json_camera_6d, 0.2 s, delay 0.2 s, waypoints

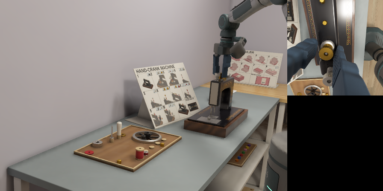R 382 -98 1670, -5 97 22, 63 20 -75, 34. Base. Camera 521, 5 -97 -23
{"arm": {"position": [0.382, -0.098, 1.670], "rotation": [0.773, -0.099, 0.627, 0.632, 0.205, -0.747], "gripper": 0.034}, "base": [0.000, 0.000, 0.000]}

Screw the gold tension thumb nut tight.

{"arm": {"position": [0.386, -0.100, 1.681], "rotation": [0.040, -0.223, 0.974, 0.998, 0.057, -0.028], "gripper": 0.034}, "base": [0.001, 0.000, 0.000]}
